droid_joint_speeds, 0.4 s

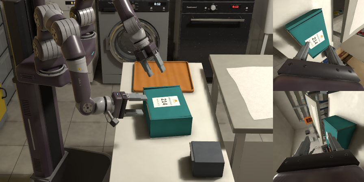R joints 42 22 57 84 -79 -74 -71, 491 -294 186, 82 53 -21, -21 -7 -98, 60. L joints -34 22 19 99 -48 14 -25, 499 -63 215, 52 -14 -84, 82 -20 53, 60. Torso joints 719. Base. Camera 777 -1438 986, -22 82 -53, 97 26 0

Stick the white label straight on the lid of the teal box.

[0.00, 0.00, 0.00, 0.00, 0.00, 0.00, 0.00, 0.36, 0.15, 0.61, -0.35, -0.37, 0.46, 0.01, -0.61, 0.68, 0.000, 0.000, 0.000, 0.000]
